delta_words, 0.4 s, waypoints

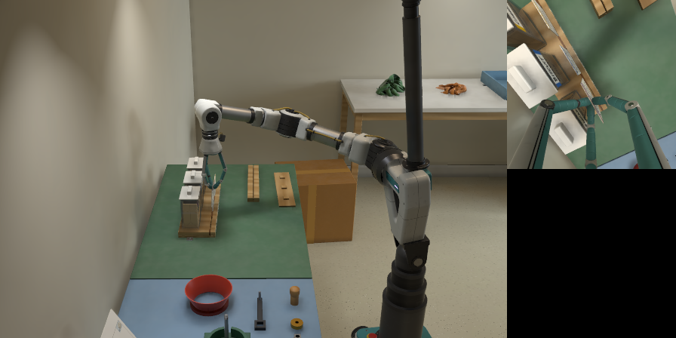R -162 988 1937, 1 100 0, 50 0 -87, 0, tips 0 -6 198, 6 3 199, -5 1 199. Base. Camera 1156, 0 43 90, 100 0 0

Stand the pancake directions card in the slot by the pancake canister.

R left 10 down 62 near 32 tipaway 0 open 1t500508497i485492494m512494495 B500500500
